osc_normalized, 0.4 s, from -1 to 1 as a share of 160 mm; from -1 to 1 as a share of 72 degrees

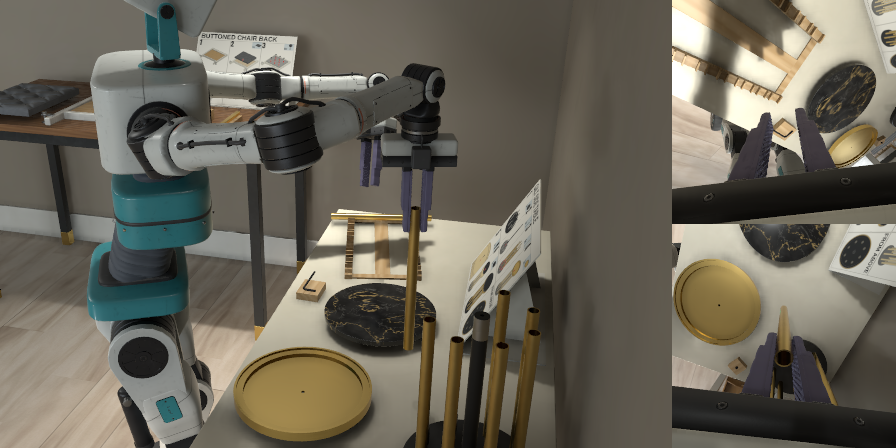R 485 -326 371, 0 0 -100, 98 -22 0, 19. L 569 258 221, -19 -46 -87, 46 -82 33, 30. Base. Camera 62 -1467 930, 21 88 -42, 97 -23 0

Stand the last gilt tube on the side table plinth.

[-0.085, -0.606, -0.072, 0.000, 0.000, 0.000, 1.00, 0.093, 0.564, -0.341, 0.174, -0.152, -0.171, 0.53, 0.000, 0.000, 0.000]
